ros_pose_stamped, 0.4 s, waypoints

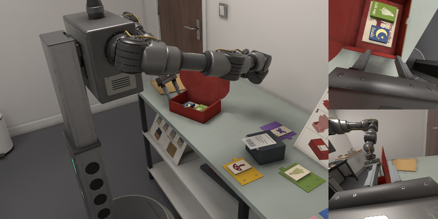R 601 -33 256, -32 95 0, 95 32 -4, 27. L 431 135 81, 16 -48 -86, -95 -31 0, 66. Base. Camera -273 -1158 809, 39 78 -48, 87 -48 -8
right_pose: {position: {x: 0.6008, y: -0.0326, z: 0.2565}, orientation: {x: -0.425, y: -0.565, z: -0.400, w: 0.583}}
right_gripper: {position: 0.0270}
left_pose: {position: {x: 0.4306, y: 0.1355, z: 0.0807}, orientation: {x: 0.781, y: -0.566, z: 0.213, w: 0.153}}
left_gripper: {position: 0.0656}
base: {forward: 0.0000, left: 0.0000, turn_left: 0.000}

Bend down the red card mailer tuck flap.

right_pose: {position: {x: 0.6011, y: -0.0327, z: 0.2561}, orientation: {x: -0.425, y: -0.565, z: -0.400, w: 0.583}}
right_gripper: {position: 0.0000}
left_pose: {position: {x: 0.4304, y: 0.1360, z: 0.0756}, orientation: {x: 0.782, y: -0.567, z: 0.210, w: 0.150}}
